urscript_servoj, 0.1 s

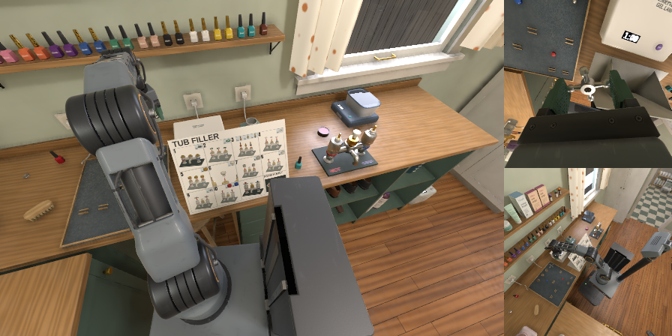R joints 70 31 73 0 76 -18, 237 -497 297, 1 0 -100, -79 -61 -1, 65. Torso joints 579. Base. Head -95 52. Camera -67 91 740, -5 -61 -79, -100 9 0
servoj([1.2301, 0.5384, 1.2801, 0.0071, 1.3189, -0.3146])
rq_move(78)
set_torso([0.579])
set_base([0.000, 0.000, 0.0000])
set_head([-1.6567, 0.9063])

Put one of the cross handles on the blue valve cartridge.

servoj([1.2746, 0.5290, 1.2250, -0.0005, 1.3884, -0.3390])
rq_move(105)
set_base([0.000, 0.000, -0.0002])
set_head([-1.6545, 0.9068])
